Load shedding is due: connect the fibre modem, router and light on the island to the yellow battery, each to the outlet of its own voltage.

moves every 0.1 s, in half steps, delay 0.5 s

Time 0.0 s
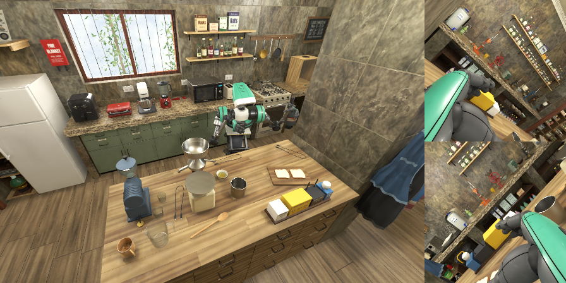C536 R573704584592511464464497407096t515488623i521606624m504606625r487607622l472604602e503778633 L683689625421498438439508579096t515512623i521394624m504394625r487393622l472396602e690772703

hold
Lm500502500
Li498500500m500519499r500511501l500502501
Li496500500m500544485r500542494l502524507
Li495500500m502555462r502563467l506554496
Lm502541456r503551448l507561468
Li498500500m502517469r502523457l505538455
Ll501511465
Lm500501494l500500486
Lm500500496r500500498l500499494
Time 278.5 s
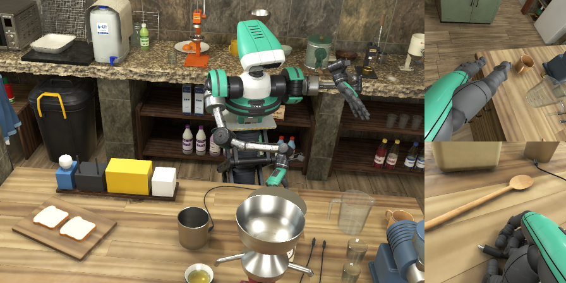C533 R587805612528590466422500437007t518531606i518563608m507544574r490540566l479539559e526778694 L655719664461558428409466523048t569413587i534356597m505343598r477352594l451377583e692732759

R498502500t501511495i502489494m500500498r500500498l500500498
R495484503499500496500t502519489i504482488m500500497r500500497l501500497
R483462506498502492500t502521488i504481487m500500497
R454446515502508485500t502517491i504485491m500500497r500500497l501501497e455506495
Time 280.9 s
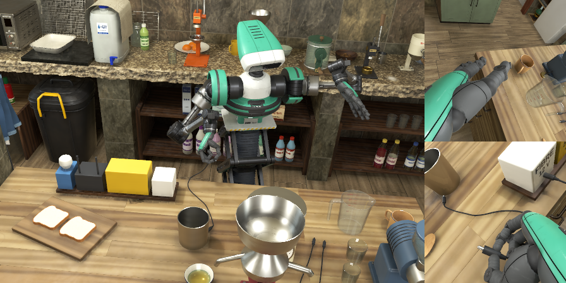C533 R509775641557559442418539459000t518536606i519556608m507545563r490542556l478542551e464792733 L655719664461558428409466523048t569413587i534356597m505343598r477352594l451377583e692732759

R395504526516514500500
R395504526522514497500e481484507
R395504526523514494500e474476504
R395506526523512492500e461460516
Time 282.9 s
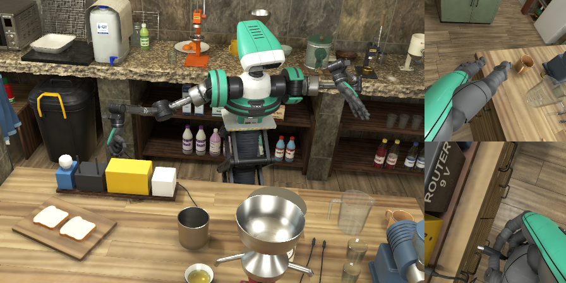C533 R407790661559566454427568505000t518536606i519555608m507546563r490543555l478542551e445772746 L655719664461558428409466523048t569413587i534356597m505343598r477352594l451377583e692732759

Rt501508496i502491495
hold
Rt501509495l501500500
hold
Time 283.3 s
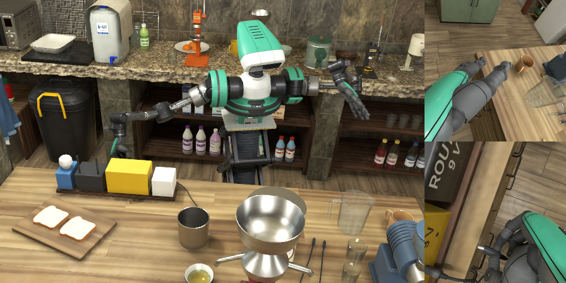C533 R412795656561565454429571506000t518536606i519555608m507546563r490543555l478542551e445773745 L655719663461558428409466523048t569413587i534356597m505343598r477352594l451377583e692732759

Ri501491494m500500501r500499501l501499501
R499498496
R500498484502500500500
R501496469504500499500
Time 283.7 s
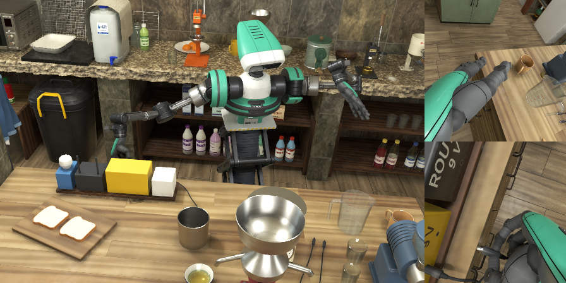C533 R412795656561565454429571506001t518535606i520555608m507546562r490544555l477543550e445773745 L655719663461558428409466523048t569413587i534356597m505343598r477352594l451377583e692732759

R500494459508498498500
R500494457512496499500t501510495
R500494457515496501500t501512494i502488493
R499496461515496501500t502515492i503486491
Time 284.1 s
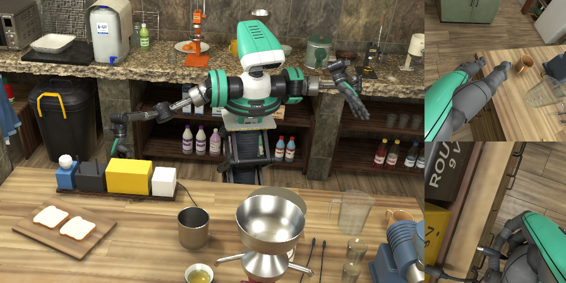C533 R412795655561565454429571506001t518535606i519555608m507546563r490543556l478542551e445772744 L655719664461558428409466523048t569413587i534356597m505343598r477352594l451377583e692732759

R497494470512496499500t502517490i503485489
R495494479t503519489i504483488
R498498484502500501500t502515491i503485490
R500500490t501511494i502489493m500500499r499501499l500501499
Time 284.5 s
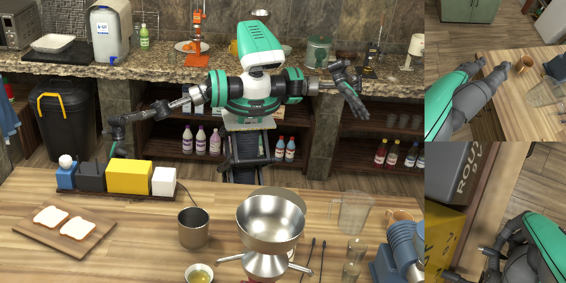C533 R412795647563567460430571509001t518535606i519555608m507546563r490543556l478542551e443761735 L655719663461558428409466522048t569413587i534356597m505343598r477352594l451377583e692732759

R502500491t501509496i502491495
R502498491
R502496491t501511494i499488492
Rt502513493i501486491m500500501r500500501l501499501
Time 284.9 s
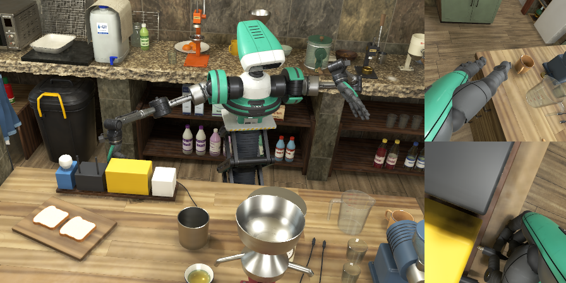C533 R411794642564569466430570513000t518535606i519555608m507546563r490543556l478542551e445756725 L655719663461558428409466522048t569413587i534356597m505343598r477352594l451377583e692732759

Rt502515491i502485489
Rt503517490i503483488
Rt503519489i504482487
Rt503520488i504481486
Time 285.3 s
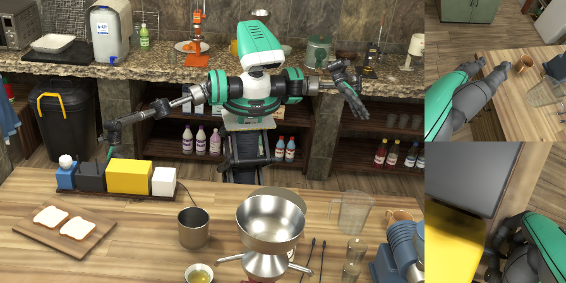C533 R411794641563570466430570514000t518535606i520556608m507546562r490544555l478543550e446756723 L655719664461558428409466523048t569413587i534356597m505343598r477352594l451377583e692732759

hold
R499500496t504520488
R499498494
R500498492
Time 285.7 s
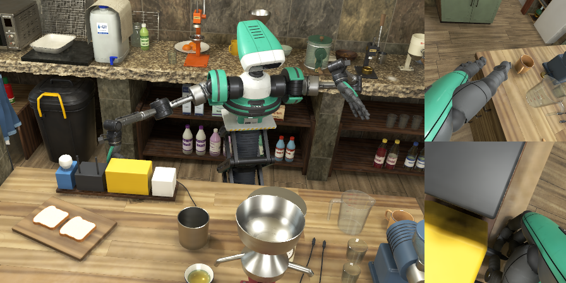C533 R411794640563570466430570513000t517536606i519556608m507546563r490544556l478542551e446756723 L655719664461558428409466523048t569413587i534356597m505343598r477352594l451377583e692732759

R501500489
R501500487
R502500485
R502500483
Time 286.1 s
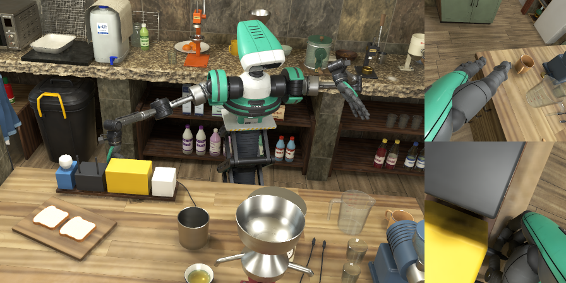C533 R411794640563570466430570513000t517536606i519556608m507546563r490544556l478542551e446756723 L655719664461558428409466523048t569413587i534356597m505343598r477352594l451377583e692732759

R502500485
hold
hold
hold
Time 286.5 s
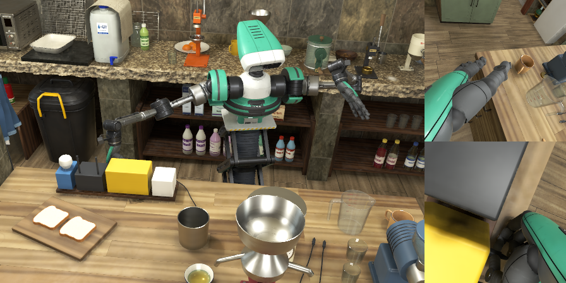C533 R411794639563570466430570514000t517536606i519556608m507546563r490544556l478542551e447755721 L655719664461558428409466523048t569413587i534356597m505343598r477352594l451377583e692732759

hold
R503500495
R502500501
R503500503
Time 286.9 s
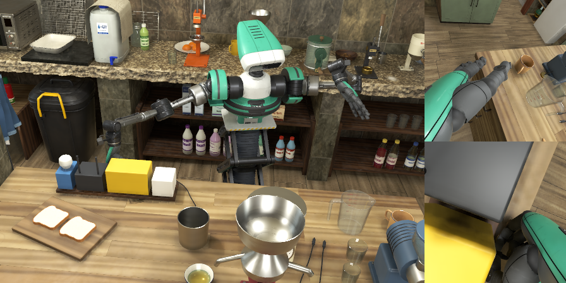C533 R411794638563570466430570514000t517536606i519556608m507546563r490544556l478542551e448755719 L655719664461558428409466523048t569413587i534356597m505343598r477352594l451377583e692732759

R503500505
R503498505
Rt503518489i504482487
hold
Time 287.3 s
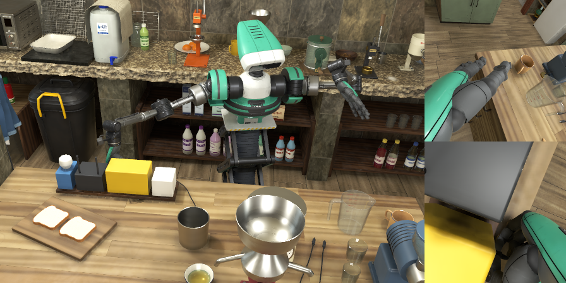C533 R411794639563570466430570513000t517536606i519556608m507546563r490544556l478542551e447755721 L655719664461558428409466523048t569413587i534356597m505343598r477352594l451377583e692732759

Rt503519488i505481486
hold
hold
hold
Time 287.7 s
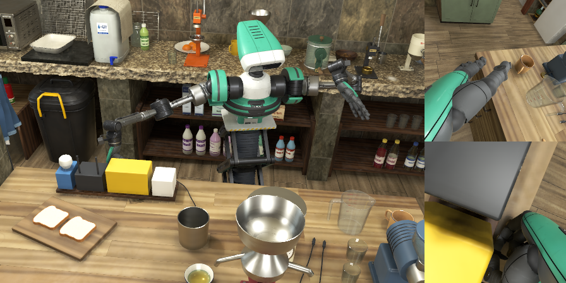C533 R411794639563570466430570513000t519536606i519556608m507546563r490544556l478542551e447756722 L655719663461558428409466522048t569413587i534356597m505343598r477352594l451377583e692732759

hold
hold
hold
hold
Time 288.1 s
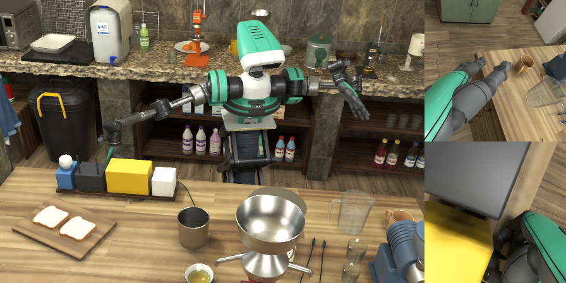C533 R411794639563570466430570513000t519536606i519556608m507546563r490544556l478542551e447756722 L655719663461558428409466522048t569413587i534356597m505343598r477352594l451377583e692732759

hold
hold
hold
hold
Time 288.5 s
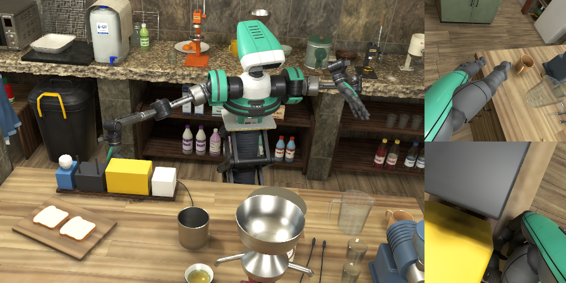C533 R411794639563570466430570513000t519536606i519556608m507546563r490544556l478542551e447756722 L655719663461558428409466522048t569413587i534356597m505343598r477352594l451377583e692732759

hold
R499500502t501515491i503485490
Rt500505497i501494497
R499498502t500499500i500501500
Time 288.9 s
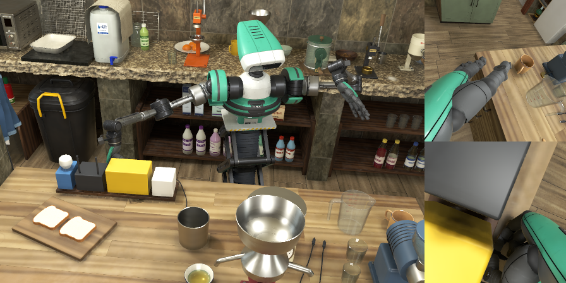C533 R411794639563570466430570513000t519536606i519556608m507546563r490544556l478542551e447756722 L655719663461558428409466522048t569413587i534356597m505343598r477352594l451377583e692732759

Rt500499500
R499496502t500498500i500502500
R495492505t500498500i500502500
R485482516499500502500t500494501i499507499m500499502r500499501l500499501
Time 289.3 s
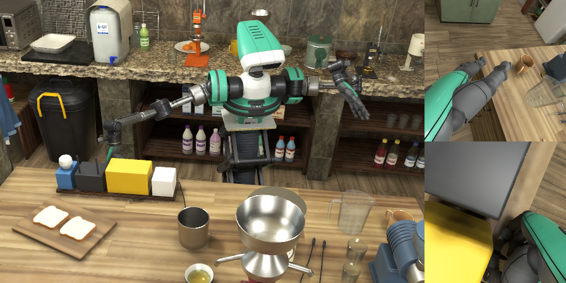C533 R411794639563570466430570513000t519535606i519556608m507546563r490544556l478542551e447756722 L655719663461558428409466523048t569413587i534356597m505343598r477352594l451377583e692732759

R480470528498500509500t499495500i499507499m500499505r500500503e477480539
R481444530497498521500t499497500i499505500m500500506r500499504l501498505
R489420521497494532500m500500506r500496505l501499504
R499406506497492536500m499500505r500498506
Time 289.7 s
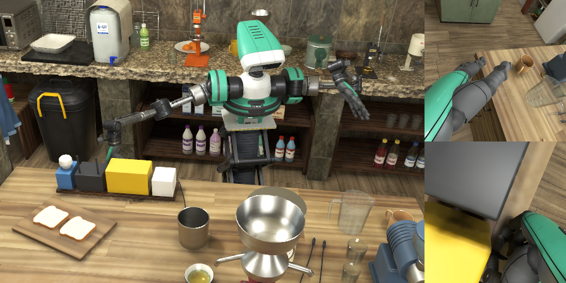C533 R410793640563570466430570513005t519532606i518559608m507546563r490544556l478542551e447755722 L655719663461558428409466523048t569413587i534356597m505343598r477352594l451377583e692732759

R506406492498492535500m499499504l500500502
R511414485497492532500m500499503r500501503
R510420481498492527500r500500502l500500502
R511426479498492527500
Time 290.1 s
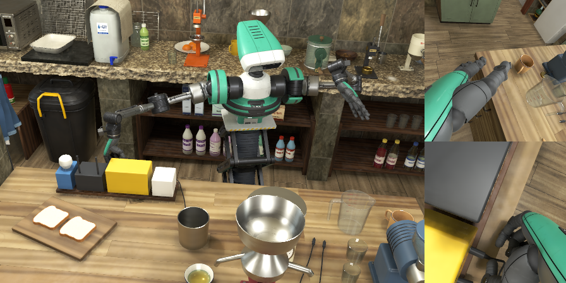C533 R407783645553577466420560511012t518528606i517565608m507545569r490542560l479540555e441749732 L655719664461558428409466523048t569413587i534356597m505343598r477352594l451377583e692732759

R519416469497492530500m500500501l500500502
R529410460496490532500
R540408447496488534500l501500501
R551418440496488534500
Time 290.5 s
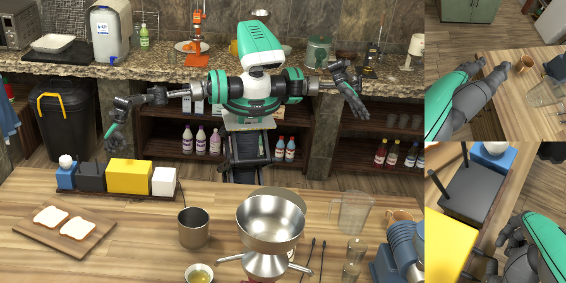C533 R408763642534589468407537505011t518528607i517565608m506544573r490541565l478540558e441744732 L655719664461558428409466522048t569413587i534356597m505343598r477352594l451377583e692732759

R560432434496488532500
R567446430493486529500
R572460426492482527500
R576472426492482527500
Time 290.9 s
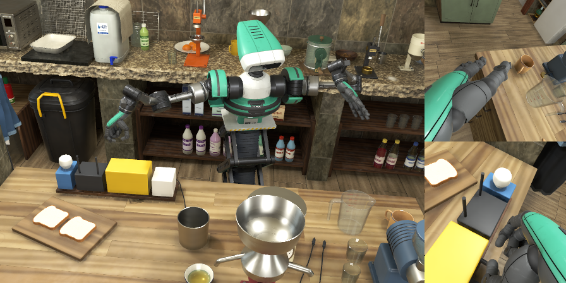C533 R412747635517593468402518498011t518528607i517565608m506543574r490540566l478540559e447745719 L655719664461558428409466522048t569413587i534356597m505343598r477352594l451377583e692732759

R579482427490482525500
R583488428491480521500
R586496431493480514500
R587502435498482509500
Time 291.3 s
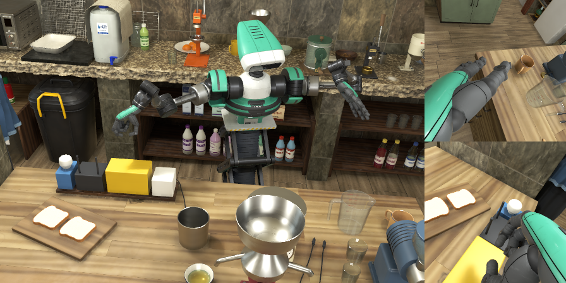C533 R426735618499594465401494486011t518528607i517565608m506543574r490540566l479540559e455743707 L655719664461558428409466522048t569413587i534356597m505343598r477352594l451377583e692732759

R588508439503482503500e547488466
R589518445506482499500
R587530452505484497500
R584546457505482495500
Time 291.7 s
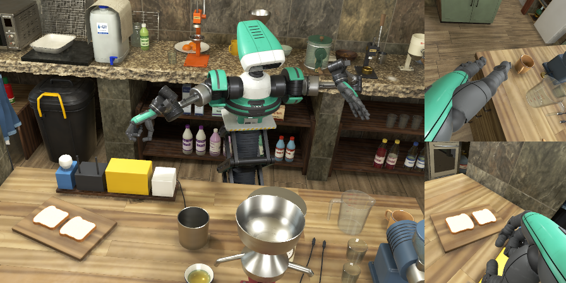C533 R441732604492591460405481474011t518528607i517565608m506543574r490540566l479540559e463744699 L655719664461558428409466522048t569413587i534356597m505343598r477352594l451377583e692732759

R573562463505482495500
R563576472504482493500
R551588481504480491500
R541596490504480491500
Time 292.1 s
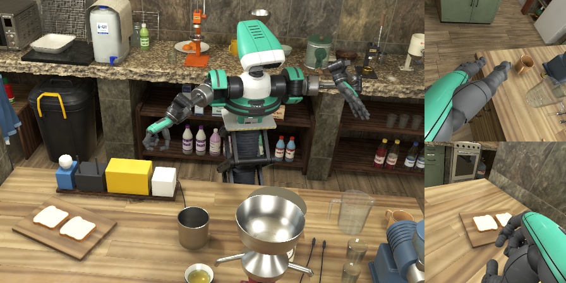C533 R462738591497593463410482461011t518528607i517565608m506543574r490540566l479540559e473742691 L655719664461558428409466522048t569413587i534356597m505343598r477352594l451377583e692732759

R529602499502480491500
R521604503500478490500e470554528
R517604504499478488500e469548532
R517604502499476486500e475546531
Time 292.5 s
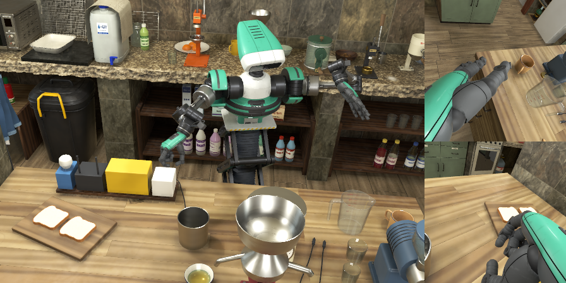C533 R475755586508594467415488448011t518528607i517565608m506543574r490540566l479540559e477749690 L655719663461558428409466522048t569413587i534356597m505343598r477352594l451377583e692732759

R515606501499476486500e481546530
R512600499499476486500e484540527
R506576499497482488500
R502548500498488492500
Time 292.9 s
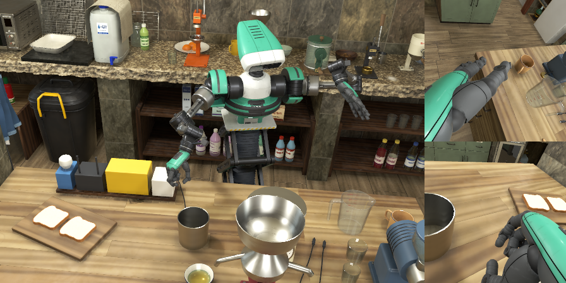C533 R480777586520593469424494436011t518528607i517565608m506543574r490540566l479540559e473760695 L655719664461558428409466523048t569413587i534356597m505343598r477352594l451377583e692732759

R500520500499494496500
hold
hold
hold
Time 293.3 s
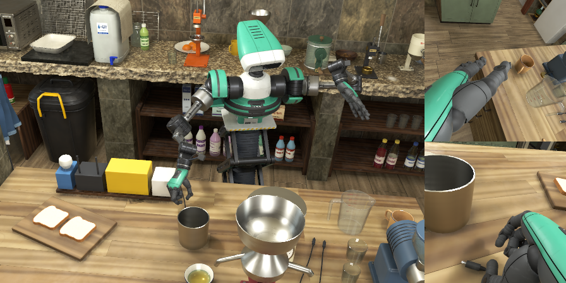C533 R483795586532590472434500425011t518528607i517565608m506543574r490540566l479540559e469768701 L655719663461558428409466523048t569413587i534356597m505343598r477352594l451377583e692732759

R508504498
R517512494
R524522490498498500500
R526530489498496500500
R517530494
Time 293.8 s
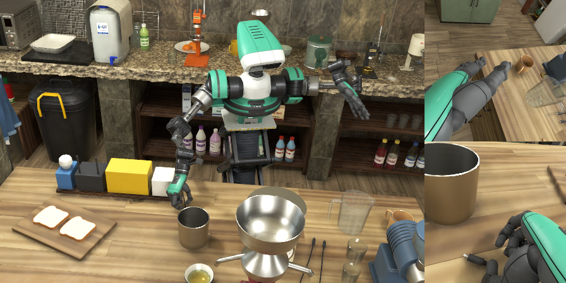C533 R483796586534590472435500424011t518528607i517565608m506543574r490540566l479540559e469769701 L655719663461558428409466523048t569413587i534356597m505343598r477352594l451377583e692732759

R508522498
R500516500
R500512500
hold
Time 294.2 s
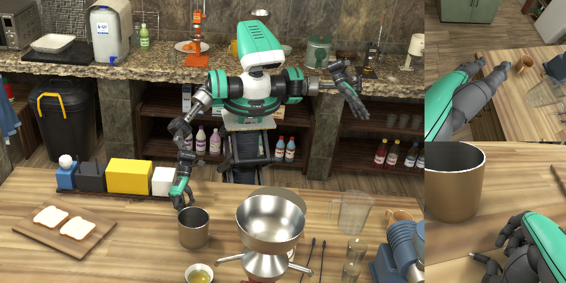C533 R487801584534590472437500423011t518528607i517565608m506543574r490540566l479540559e472771700 L655719663461558428409466522048t569413587i534356597m505343598r477352594l451377583e692732759

R500502502
Rt499500500
hold
Rt499503500i500497500
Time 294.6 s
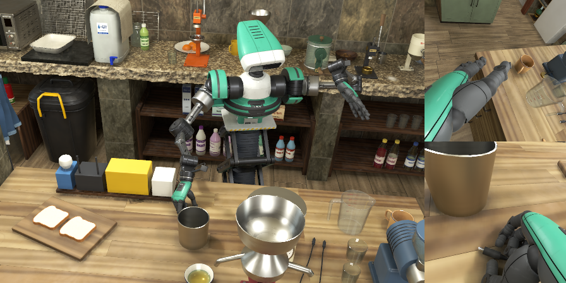C533 R488805583534590472437500423011t518528607i517565608m506543574r490540566l479540559e473772700 L655719664461558428409466523048t569413587i534356597m505343598r477352594l451377583e692732759

R498504500t500505500i501495500
R498506500i501495500
Ri501495500
Ri500495500
Rt499502500i500495500
Rt499502500i499500500
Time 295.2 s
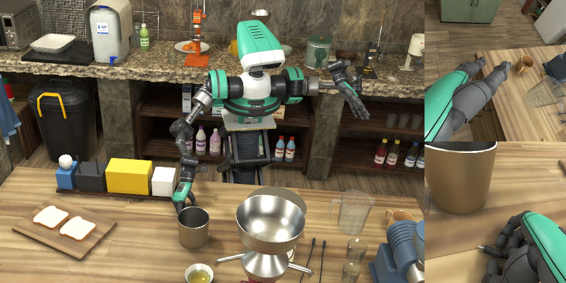C533 R488805584534590472437500423009t518530606i518564608m506543574r490540566l479540559e473772700 L655719664461558428409466523048t569413587i534356597m505343598r477352594l451377583e692732759

R500506500t500506497i501494496m500500499r500500499l500500499
R500502500t501513492i503487491m500500497r500500497l500500498
R502482501t502518488i504481487l500500497
R507456504503502497500t502517490i504483489m500500497r500500497
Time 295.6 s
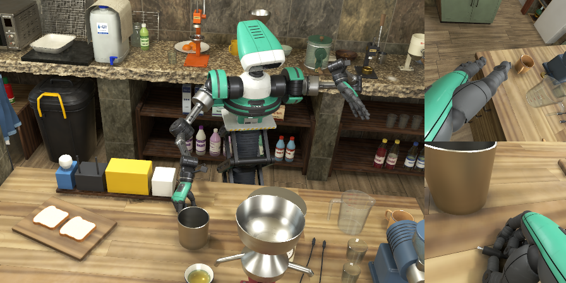C533 R488805584534590472437499423003t518533606i518558608m506543574r490540566l479540559e473772700 L655719664461558428409466523048t569413587i534356597m505343598r477352594l451377583e692732759

R520426516513506493500t501515492i503484491m500500497r500500497l501501498
R534410529522510490500t500511495i502488494m500500497l501501498
R546404538527512491500t500509496i502490495m500500497r500500497l501501498
R549406541527512491500t501511494i501488493m500500497l500500498
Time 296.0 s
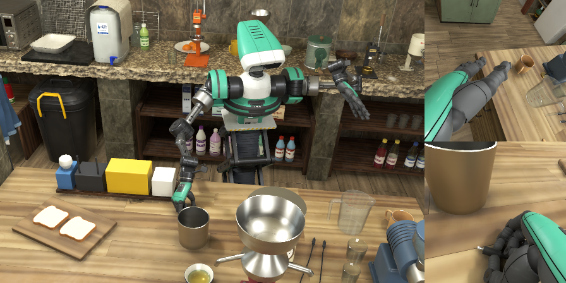C533 R488805584534590472437500423000t518535605i519557607m507544572r490540564l479540558e473772700 L655719664461558428409466523048t569413587i534356597m505343598r477352594l451377583e692732759

R549410548524512490500t502514491i500486491m500500497r500501497l500500498e517458475
R539414556523512492500t502516490i502485490m500500497l500500498
R517420570521512495500t503517489i504483489m500500497r500501498l500501498
R495430581519512495500t503519487i504482487m500501498r500501498
